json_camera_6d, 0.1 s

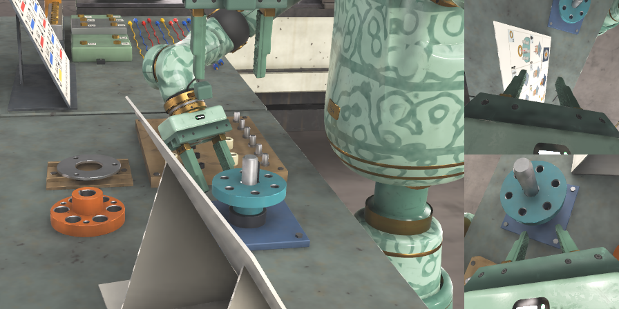R -25 44 1216, 38 91 -14, -75 21 -63, 54. L -3 -101 846, -5 89 45, 98 -4 19, 59. Base. Camera 515, 4 -93 -36
{"right": {"position": [-0.025, 0.044, 1.216], "rotation": [0.542, -0.348, -0.765, -0.748, 0.214, -0.628], "gripper": 0.054}, "left": {"position": [-0.003, -0.101, 0.846], "rotation": [-0.191, -0.446, 0.874, 0.980, -0.043, 0.192], "gripper": 0.059}, "base": [0.000, 0.000, 0.000]}

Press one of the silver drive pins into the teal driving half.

{"right": {"position": [-0.023, 0.023, 1.209], "rotation": [0.552, -0.343, -0.760, -0.742, 0.213, -0.635], "gripper": 0.025}, "left": {"position": [-0.003, -0.102, 0.847], "rotation": [-0.190, -0.446, 0.874, 0.981, -0.043, 0.191], "gripper": 0.059}, "base": [0.000, 0.000, 0.000]}
